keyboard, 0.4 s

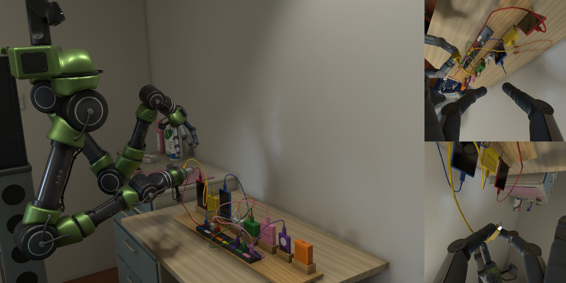R -127 475 1577, 21 17 96, -94 32 15, 47, tips 0 -8 146, 12 102 130, -12 11 146. L -90 387 1661, 49 87 -6, 34 -13 93, 66, tips 0 21 146, 12 -103 128, -12 -21 147. Base. Camera 748, -1 23 97, 100 5 0

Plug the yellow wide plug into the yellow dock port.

R> d45 r2 w8 i12 e4 l7 x15 L> a7 f11 s38 i3 e12 j1
